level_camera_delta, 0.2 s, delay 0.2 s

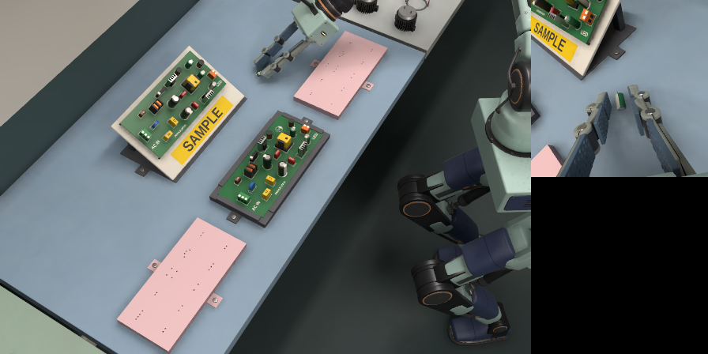R 3 1130 1143, -72 63 -28, -37 0 93, 28. Base. Camera 1158, 0 81 59, 100 0 0

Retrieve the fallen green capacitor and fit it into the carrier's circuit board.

R500505500500500500500 B500500500
